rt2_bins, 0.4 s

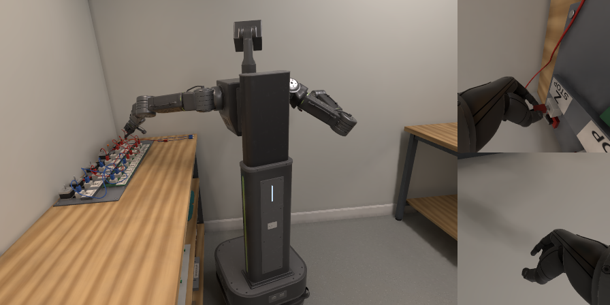R 344 -496 138, 51 -52 -68, 78 61 12, 17, tips 13 19 104, 13 60 105, 5 36 62, -8 34 55, -18 33 50. L 654 592 58, 21 68 -70, -97 25 -5, 3, tips 12 -28 104, 13 -50 105, 6 -38 53, -9 -36 47, -18 -35 43. Base. Camera -1099 488 526, 89 -29 -36, -33 -94 -6

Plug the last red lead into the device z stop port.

0 128 128 128 128 128 128 204 128 128 128 128 128 128 128 128 128 128 128 128 128 128 128 127 128 126 125 123 134 255 130 116 120 131 139 119 128 128 128 128 128 128 128 128 129 128 128 128
